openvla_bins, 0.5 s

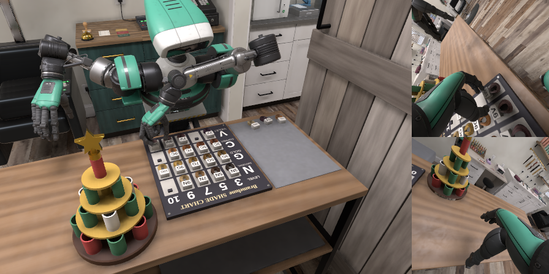R -436 -35 855, 0 81 59, -4 59 -81, 96, tips 15 -12 123, 21 106 124, 4 106 125, -13 107 122, -28 104 102. L -167 7 978, 14 87 47, 93 -28 22, 37, tips 15 -21 124, 23 -73 125, 6 -73 125, -10 -41 62, -21 -40 56. Base. Camera 1503, 0 -80 -60

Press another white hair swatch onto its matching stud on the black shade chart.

128 128 128 128 128 128 255 128 128 128 128 128 128 128 128 128 128 128 128 128 128 128 135 141 138 131 132 123 98 128 128 128 128 128 128 128 128 128 128 128 131 128 129 130 128 128 128
